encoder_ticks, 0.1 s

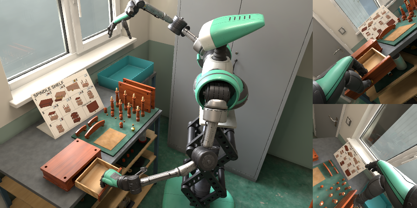R joints 113 37 -74 80 -103 94 -140, 556 -168 570, 0 0 -100, 100 0 0, 96, tips 15 -12 123, 21 106 124, 4 106 125, -13 107 122, -28 104 102. L joints 1 29 20 74 87 -55 -76, 480 430 54, 38 -19 -90, -80 42 -43, 8, tips 16 -27 124, 22 -51 126, 4 -50 124, -12 -48 122, -27 -49 110. Torso joints 367. Base. Camera 163 1240 1112, 10 -82 -57, -99 -14 3
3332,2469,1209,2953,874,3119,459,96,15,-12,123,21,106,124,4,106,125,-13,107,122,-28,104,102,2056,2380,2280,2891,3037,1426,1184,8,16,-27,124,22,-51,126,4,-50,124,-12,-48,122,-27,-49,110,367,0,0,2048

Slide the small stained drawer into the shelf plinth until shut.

3332,2470,1209,2953,874,3119,459,96,15,-12,123,21,106,124,4,106,125,-13,107,122,-28,104,102,2063,2378,2275,2888,3034,1429,1186,0,17,-46,118,20,-39,121,4,-49,124,-12,-46,122,-27,-48,109,367,0,0,2048
